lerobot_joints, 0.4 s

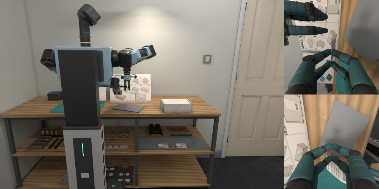R joints 105 44 -123 95 100 -67 -137, 501 -226 165, 0 0 -100, -100 -3 0, 0, tips 19 -7 130, 19 6 130, -19 7 130, -19 -6 130. L joints 48 -12 -96 86 -13 -101 94, 433 -142 167, 88 3 -47, -47 -2 -88, 0, tips 18 5 130, 19 -7 131, -19 -8 131, -19 4 131. Torso joints 790. Base. Camera -1088 -314 514, 97 -3 -25, -3 -100 1
{"right_j1.pos": 105.1, "right_j2.pos": 44.2, "right_j3.pos": -122.8, "right_j4.pos": 94.8, "right_j5.pos": 99.8, "right_j6.pos": -67.3, "right_j7.pos": -136.5, "right_grip.pos": 0, "right_thumb_x.pos": 18.6, "right_thumb_y.pos": -6.9, "right_thumb_z.pos": 130.1, "right_index_x.pos": 18.6, "right_index_y.pos": 6.4, "right_index_z.pos": 130.0, "right_middle_x.pos": -18.6, "right_middle_y.pos": 7.2, "right_middle_z.pos": 130.3, "right_ring_x.pos": -18.6, "right_ring_y.pos": -5.9, "right_ring_z.pos": 130.4, "left_j1.pos": 48.5, "left_j2.pos": -11.7, "left_j3.pos": -95.5, "left_j4.pos": 86.5, "left_j5.pos": -12.8, "left_j6.pos": -100.9, "left_j7.pos": 94.3, "left_grip.pos": 0, "left_thumb_x.pos": 18.3, "left_thumb_y.pos": 5.0, "left_thumb_z.pos": 130.1, "left_index_x.pos": 18.6, "left_index_y.pos": -7.0, "left_index_z.pos": 130.5, "left_middle_x.pos": -18.6, "left_middle_y.pos": -7.5, "left_middle_z.pos": 130.7, "left_ring_x.pos": -18.6, "left_ring_y.pos": 4.2, "left_ring_z.pos": 130.6, "t1.pos": 790.5, "forward.pos": 0.0, "left.pos": 0.0, "turn_left.pos": 0.0}

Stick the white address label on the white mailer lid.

{"right_j1.pos": 105.1, "right_j2.pos": 44.3, "right_j3.pos": -122.8, "right_j4.pos": 94.8, "right_j5.pos": 99.8, "right_j6.pos": -67.3, "right_j7.pos": -136.5, "right_grip.pos": 0, "right_thumb_x.pos": 18.6, "right_thumb_y.pos": -5.6, "right_thumb_z.pos": 129.2, "right_index_x.pos": 18.6, "right_index_y.pos": 3.5, "right_index_z.pos": 128.6, "right_middle_x.pos": -18.6, "right_middle_y.pos": 3.5, "right_middle_z.pos": 129.0, "right_ring_x.pos": -18.6, "right_ring_y.pos": -2.3, "right_ring_z.pos": 129.1, "left_j1.pos": 48.4, "left_j2.pos": -11.8, "left_j3.pos": -95.6, "left_j4.pos": 86.4, "left_j5.pos": -12.8, "left_j6.pos": -101.0, "left_j7.pos": 94.3, "left_grip.pos": 0, "left_thumb_x.pos": 18.3, "left_thumb_y.pos": -0.6, "left_thumb_z.pos": 127.6, "left_index_x.pos": 18.6, "left_index_y.pos": 4.4, "left_index_z.pos": 125.1, "left_middle_x.pos": -18.6, "left_middle_y.pos": 5.5, "left_middle_z.pos": 123.7, "left_ring_x.pos": -18.6, "left_ring_y.pos": -7.4, "left_ring_z.pos": 124.8, "t1.pos": 790.5, "forward.pos": -7.0, "left.pos": -51.5, "turn_left.pos": 0.0}
